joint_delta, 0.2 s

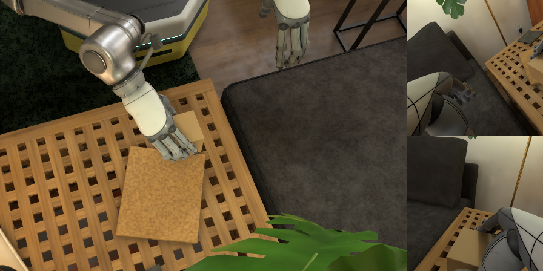R joints 35 25 -40 86 24 -46 61, 750 -82 94, 13 49 -86, 99 -4 13, 66, tips 13 14 134, 24 99 138, 7 93 135, -11 94 131. L joints 55 46 -60 115 35 -85 75, 660 134 221, 0 0 -100, -100 0 0, 104, tips 9 10 133, 25 -112 135, 6 -113 135, -11 -113 131. Torso joints 464. Camera 1103 -248 973, -34 21 -91, 34 94 9

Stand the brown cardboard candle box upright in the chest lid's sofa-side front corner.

R462479489573448453528485t498521497i500498500m500487498r500499500 L500500500500499500500500
